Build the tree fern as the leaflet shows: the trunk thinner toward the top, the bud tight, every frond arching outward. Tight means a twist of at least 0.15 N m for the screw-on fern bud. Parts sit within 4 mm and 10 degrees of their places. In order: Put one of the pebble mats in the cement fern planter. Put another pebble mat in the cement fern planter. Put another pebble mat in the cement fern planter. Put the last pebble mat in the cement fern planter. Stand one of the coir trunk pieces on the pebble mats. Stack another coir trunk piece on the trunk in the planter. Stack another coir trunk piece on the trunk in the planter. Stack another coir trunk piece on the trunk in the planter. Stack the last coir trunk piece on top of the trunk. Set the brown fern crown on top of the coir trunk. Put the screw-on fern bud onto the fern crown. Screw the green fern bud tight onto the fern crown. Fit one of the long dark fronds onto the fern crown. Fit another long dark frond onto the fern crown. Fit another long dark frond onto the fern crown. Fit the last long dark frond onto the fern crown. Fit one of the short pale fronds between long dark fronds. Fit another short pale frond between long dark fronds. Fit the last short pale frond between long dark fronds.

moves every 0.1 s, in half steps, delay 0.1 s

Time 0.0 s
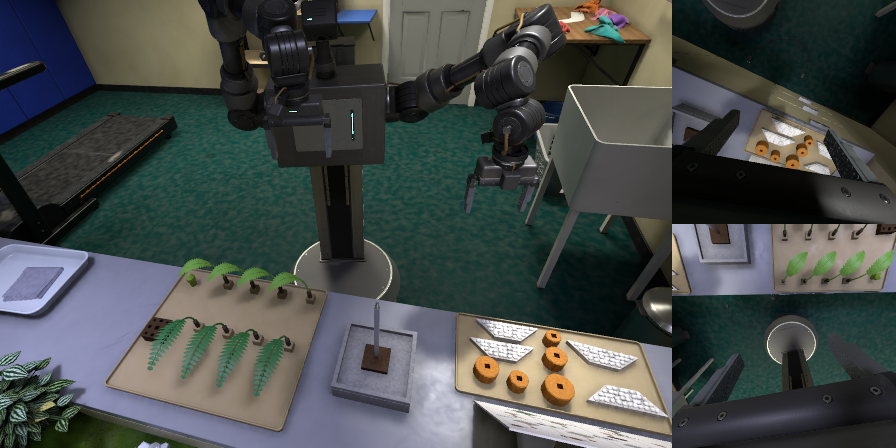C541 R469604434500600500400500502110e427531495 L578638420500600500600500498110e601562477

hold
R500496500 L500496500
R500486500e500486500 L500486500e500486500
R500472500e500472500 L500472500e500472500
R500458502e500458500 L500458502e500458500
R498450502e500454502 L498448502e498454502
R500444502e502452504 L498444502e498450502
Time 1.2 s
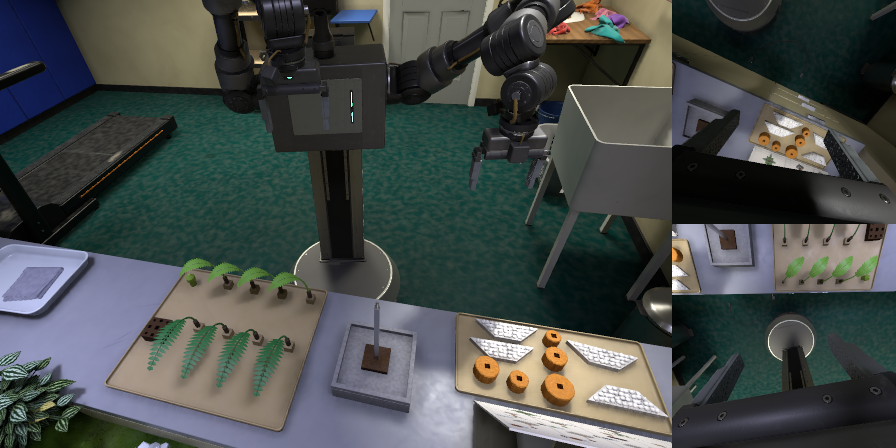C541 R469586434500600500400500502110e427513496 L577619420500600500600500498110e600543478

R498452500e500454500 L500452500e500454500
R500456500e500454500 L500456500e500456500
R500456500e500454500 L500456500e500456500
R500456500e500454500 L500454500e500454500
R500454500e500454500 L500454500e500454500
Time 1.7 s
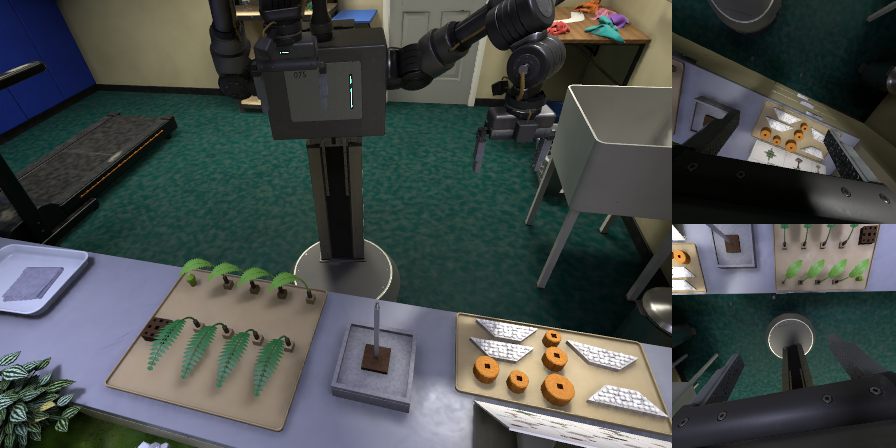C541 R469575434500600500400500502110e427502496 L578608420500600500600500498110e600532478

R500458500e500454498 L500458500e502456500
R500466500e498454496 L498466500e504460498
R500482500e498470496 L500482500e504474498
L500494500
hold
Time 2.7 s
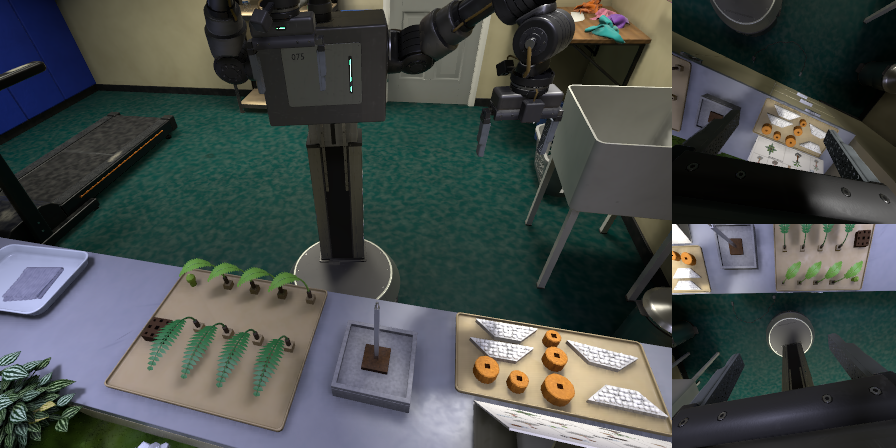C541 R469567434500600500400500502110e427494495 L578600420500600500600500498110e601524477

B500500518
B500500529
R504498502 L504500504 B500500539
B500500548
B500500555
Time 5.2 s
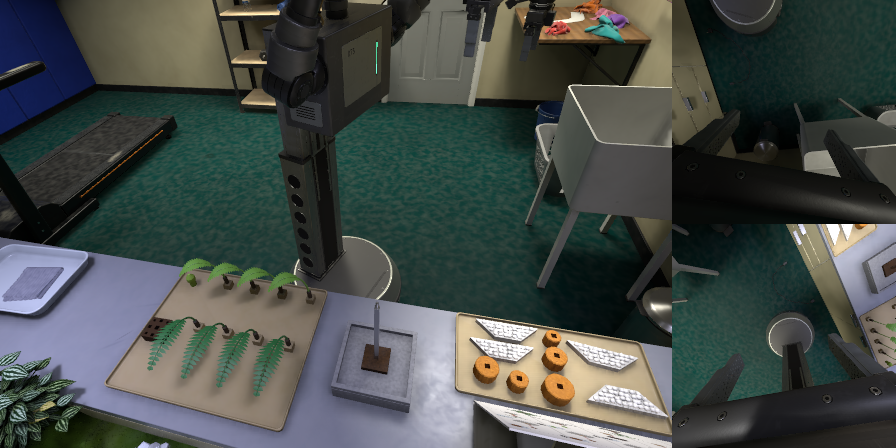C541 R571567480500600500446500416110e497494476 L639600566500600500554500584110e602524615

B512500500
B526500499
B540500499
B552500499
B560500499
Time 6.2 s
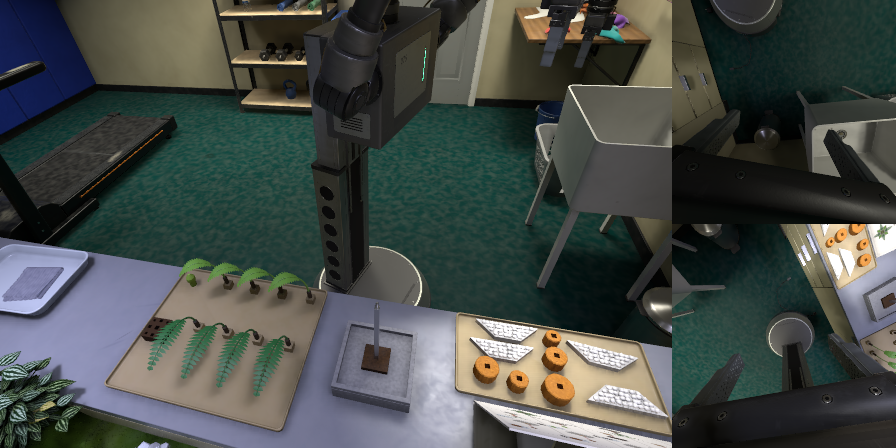C541 R608567456500600500446500416110e535494451 L676600542500600500554500584110e640524591

B520500500
B508500498
B502500493
B501500485
B503500475
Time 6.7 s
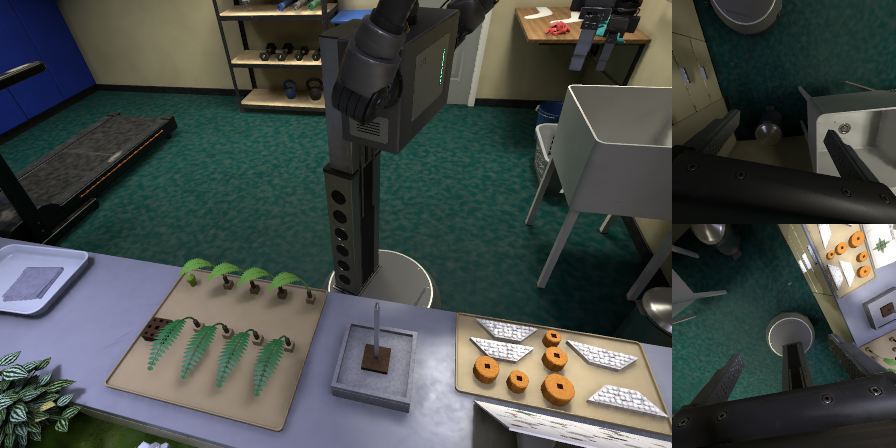C541 R614567452500600500446500416110e539494448 L682600537500600500554500584110e645524587

B504500465
R506504491 L506502491 B506500457
L501500494 B507500449
R494498499 B508500442
L494498499 B508499435
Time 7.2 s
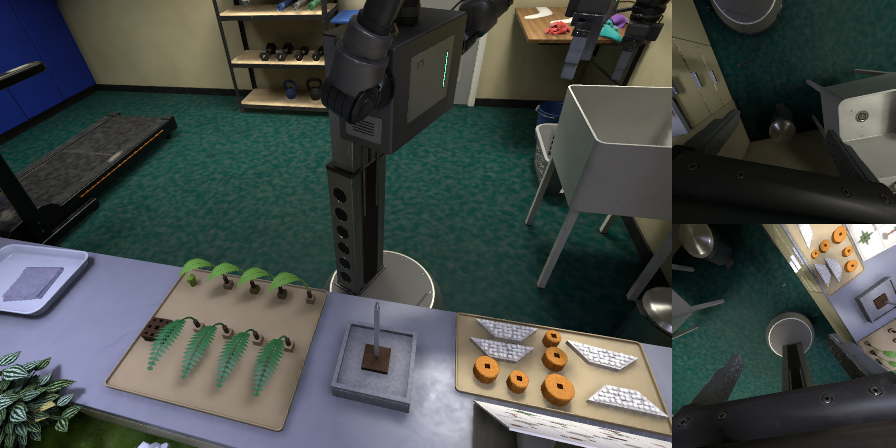C541 R605567437500600500434500425110e529494444 L685600511500600500566500575110e658524562

B509499430
B510499425
B511499420
L500500497 B511499417
R496500499 B511499415
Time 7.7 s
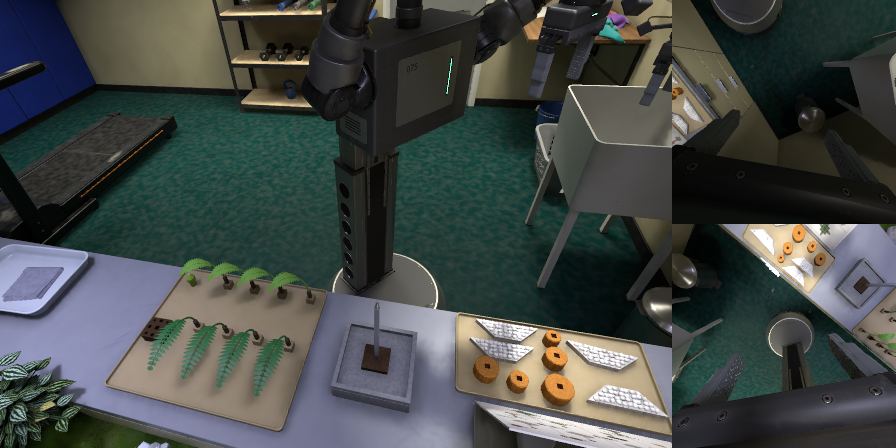C541 R586567417500600500418500443110e516494442 L682600470500600500582500557110e667524530

B511499415
B512499414
B512499414
B511499417
B511499420
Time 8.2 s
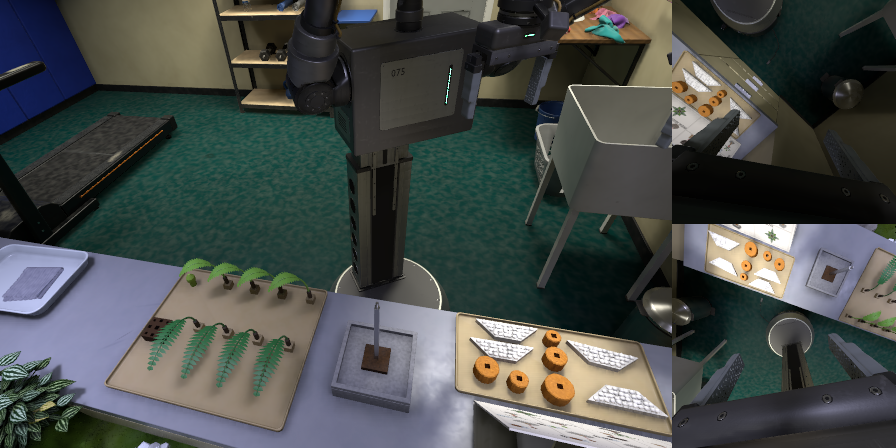C541 R552567397500600500404500473110e493493445 L660600415500600500596500526110e665524472

B511499422
B510499428
B508499433
B508499438
R502498502 B507499446
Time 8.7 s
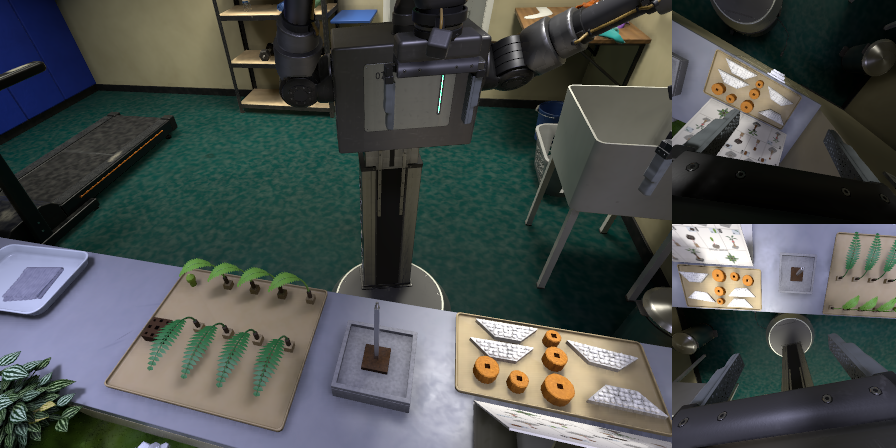C541 R525567390500600500400500498110e481493450 L634600381500600500600500502110e655524440

L502498502 B506499454
L502500502 B505499462
L504500504 B504499470
R502500502 B503499479
R504500502 B502500488
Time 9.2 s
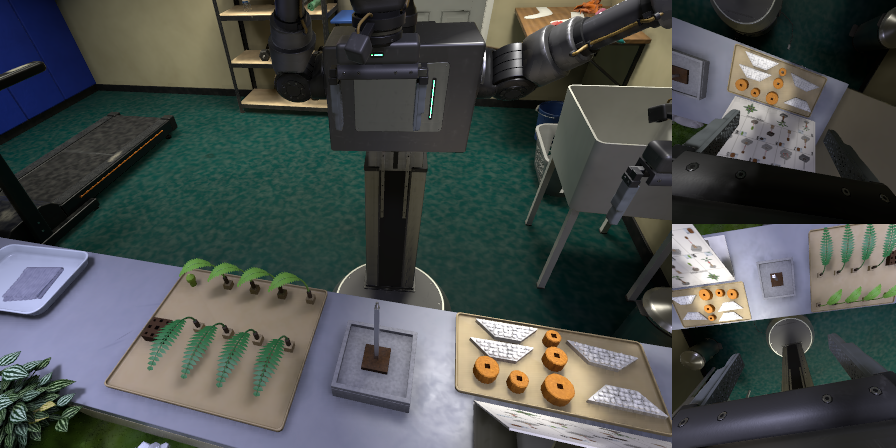C541 R506567390500600500401500514110e472494456 L612600363500600500599500486110e642524416

L504498504
hold
L502500502
hold
hold
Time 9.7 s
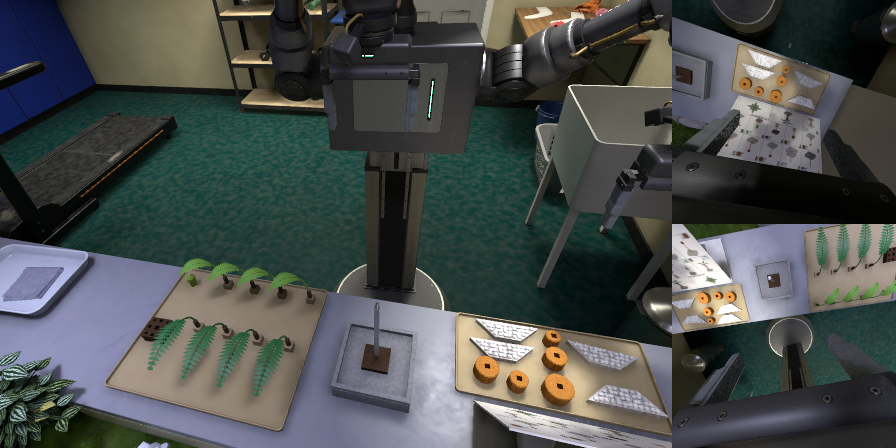C541 R505567390500600500401500516110e472494457 L611600362500600500599500484110e642524415

hold
L506524495502512500460
L515550492506526499460
L525582487508544497460
L528600481510554497464
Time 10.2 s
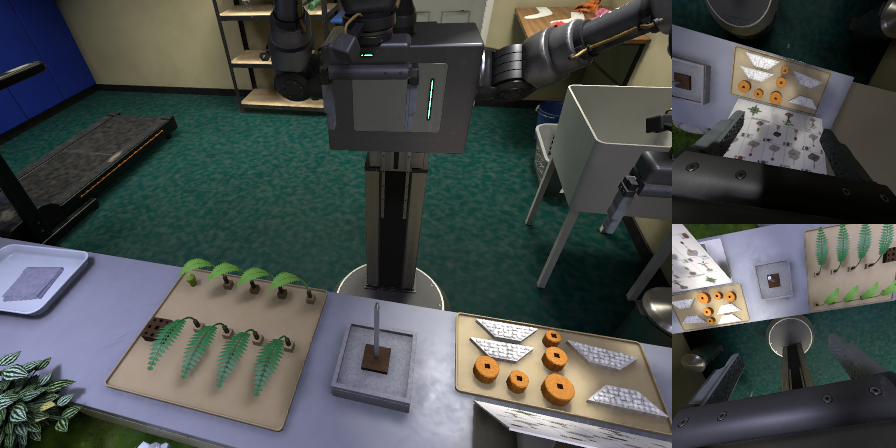C541 R505567390500600500401500516110e472494457 L612606361500600502596500473085e642528412

L532612478510560495500
R496504500500502500500 L532614478509562493500e493564451
R481518506500514500500 L534614478507562493500e495574450
R463538514500528500500 L532612478507562493500e493576454
R442560522500544500500e423508480 L534612478505562491500e493580458
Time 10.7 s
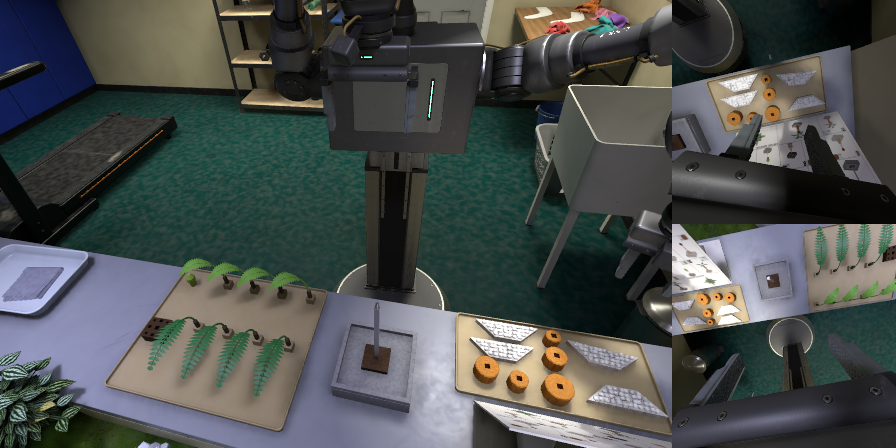C541 R503569390500600500402500521110e468493456 L620634355508599509571501430056e640544400

R427576528500556500500e391520464 L532612476505562489500e494586460
R415584530500562500500e372532454 L532612476505560487500e494588466
R413586530500564500500e372546452 L531612474503560488500e493586471
R415586529500564500500e381552457 L533612474501562488500e498588478
R417586531500564500500e389558464 L533612474501562490500e502594486
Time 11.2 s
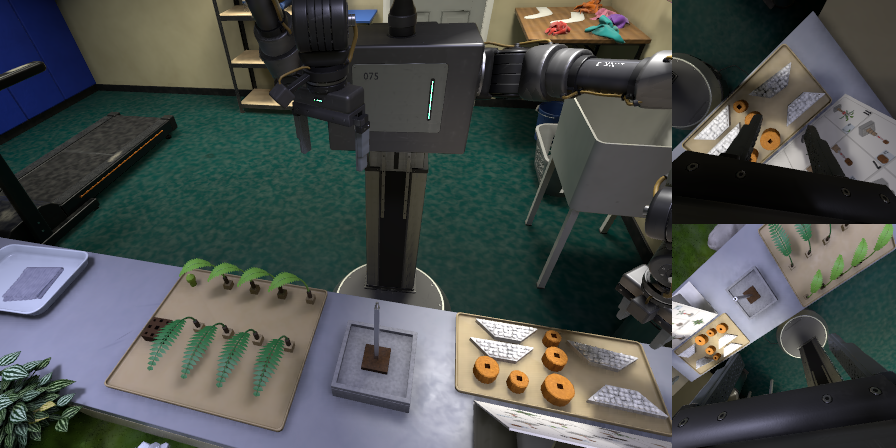C541 R484588397500600500424501565110e439502446 L628662350521598506526500403056e638565392

R417586533500566502500e396562473 L533612474499562490500e505600493
R417586533500566500500e405560482 L531606474497558490500e508596499
R417588531502564500500e417554493 L524584477497546490500e509578505
R417586531502564500500e417562493 L518558484497532492500e507556505
R415588531500564500500e413576493 L509530491498518496500
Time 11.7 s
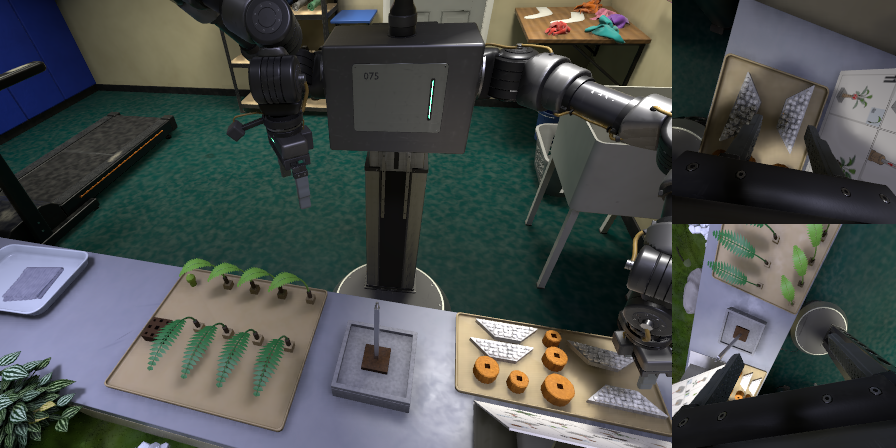C541 R464610404500600500469500595110e416517442 L636686344529595495480501402056e639586391

R415586531500564500500e407586498
R415586531500564500500e414588505
R415588531500566502500e415596511
R417586529500564502500e420596521
R423582529500560502500
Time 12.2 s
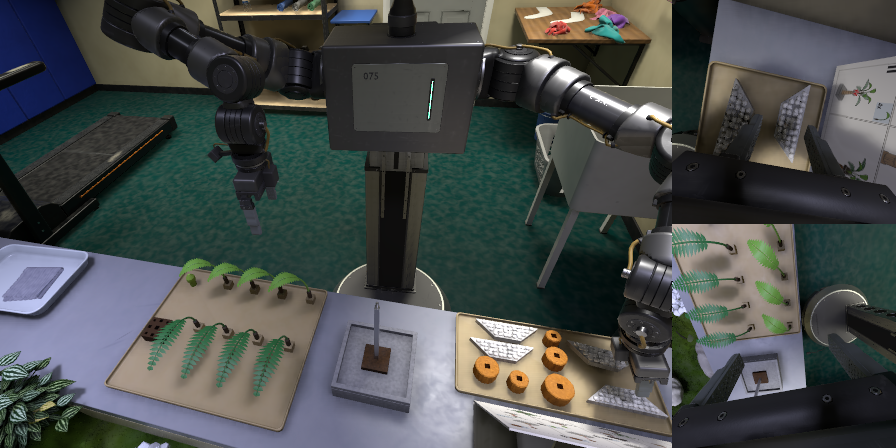C541 R443631412500600500525500597110e394539444 L637689343530595493475500403056e639587391

R438564523500548500500 L500500500
R456546519500536500500
R477524511500518500500
hold
hold
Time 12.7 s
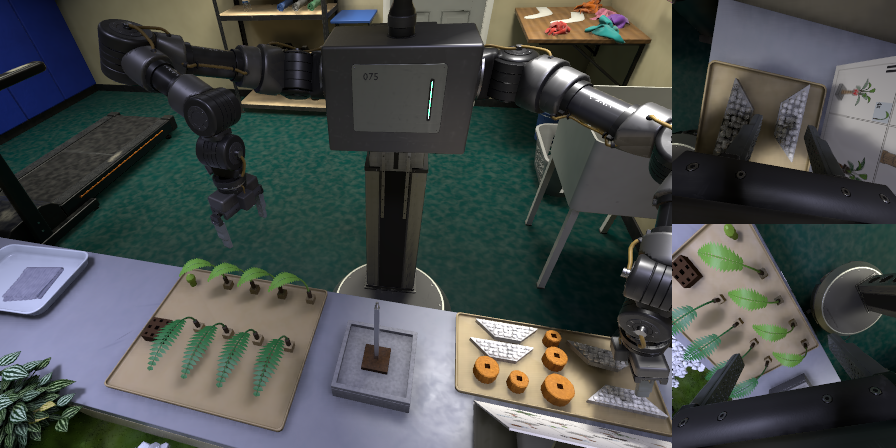C541 R431644416501600500554499584110e386549449 L636689343530595492475500403056e639587391

R500498498498500502500
hold
hold
hold
L493516495
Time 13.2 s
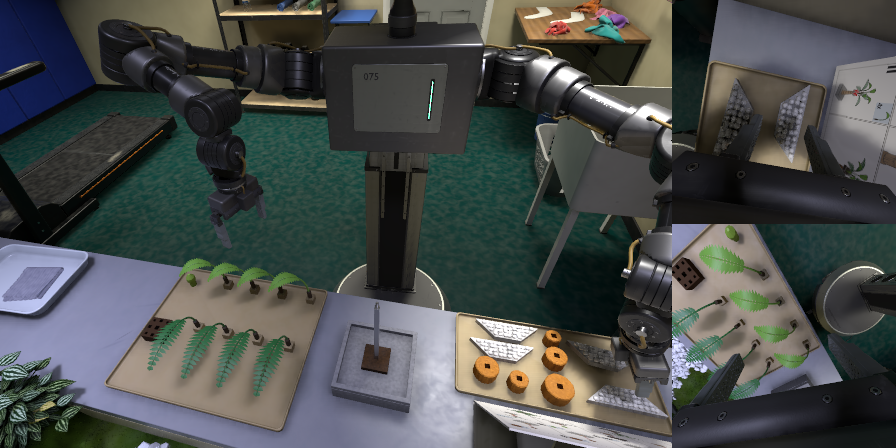C541 R431644416500600500554501584110e387549449 L637689343530595492475500403056e639587391

L487534489
L482552486
L483558488
L489554493
L496542498
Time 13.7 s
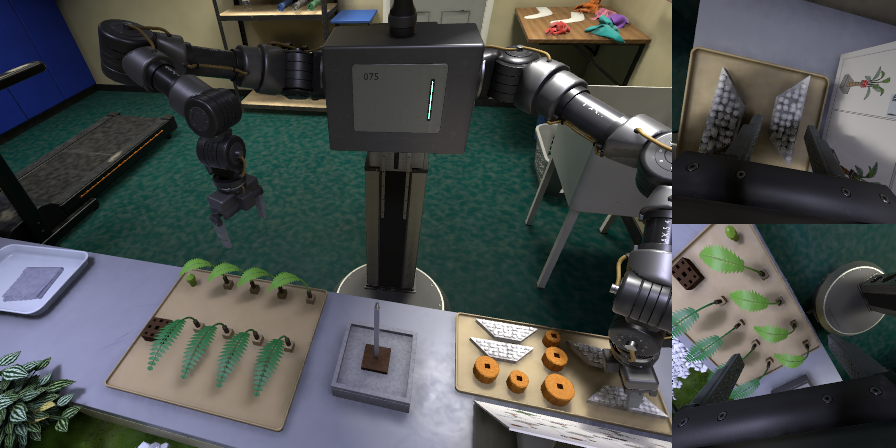C541 R431644416500600500554500584110e387549449 L633699341530595493475500403056e632596389

L500522500498502500500
L500508500
hold
hold
hold
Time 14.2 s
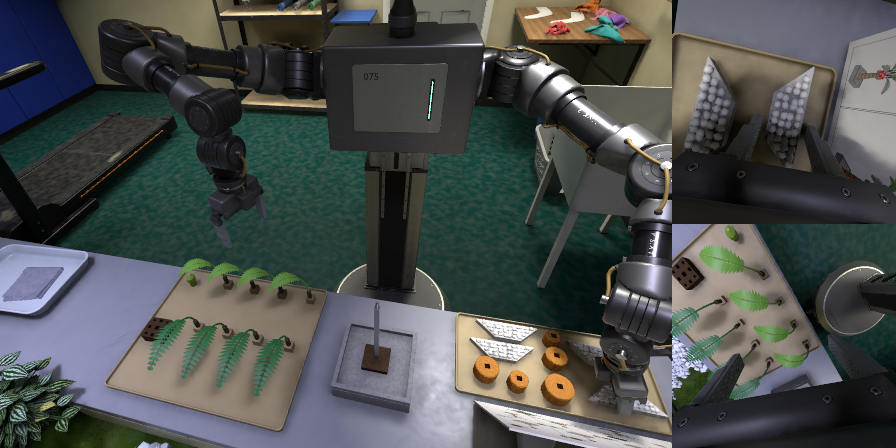C541 R431644416500600500554500584110e387549449 L633703341530595492474500403056e631598389

L500498500500500500460
L500498500500500500460
L500500500500500500460
L500500500500500500460
L500500500500500500490
L500500500500500500490
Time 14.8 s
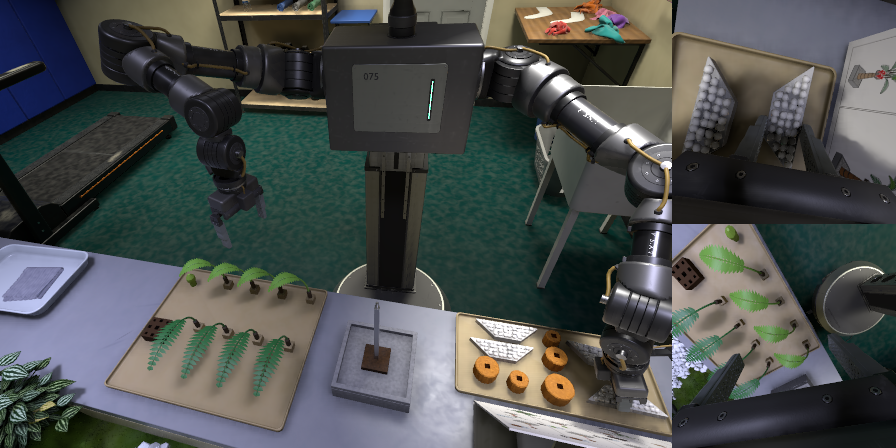C541 R431644416500600500554500584110e387549449 L633703341530595492474500403044e631598389

L500486500500500500490
L500462500
L496430502
L487406507500504500500
L462408520500512500500e520432502
R500500502 L425436534500524500500
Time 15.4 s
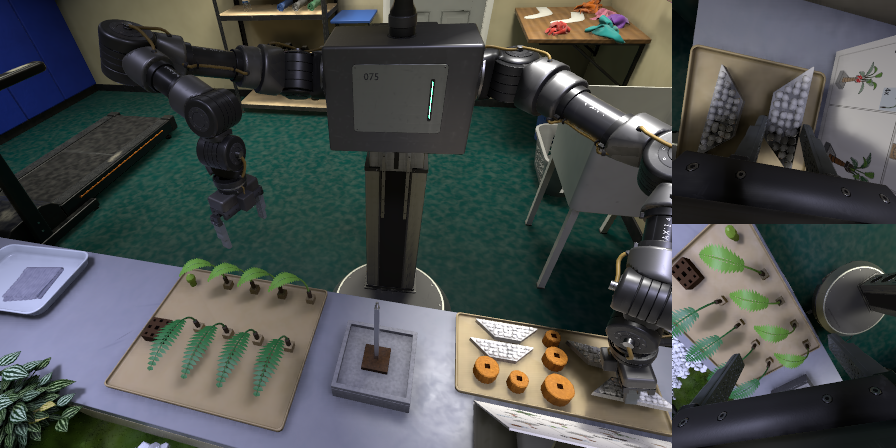C541 R431644416500600500554500584110e387549449 L632692341530595491474499404044e636590390

L399470547502534500500
L389492550502538500500
L385500551500538500500
L385502553500538500500
L385500553500538500500e443502476
